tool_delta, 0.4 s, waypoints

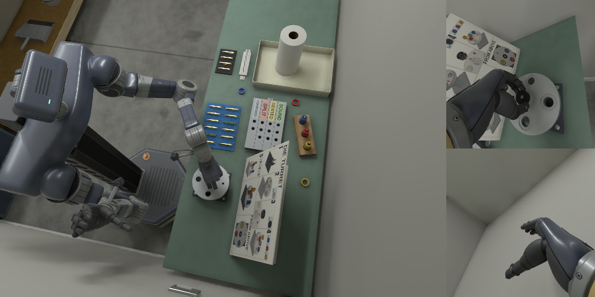R -323 714 64, 76 -50 -41, -51 -85 9, 96, tips 15 -12 123, 21 106 124, 4 106 125, -13 107 122, -28 104 102. L -127 1172 285, 0 100 1, -38 -1 92, 25, tips 16 -27 124, 24 -67 125, 6 -68 124, -9 -40 62, -21 -39 56. Base. Camera 1271, -6 94 34, 100 6 0

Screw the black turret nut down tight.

R500500500500500500500t500500500r500500500 L500499500501500601486t499489497i499505499m500505499r500500497l501499497
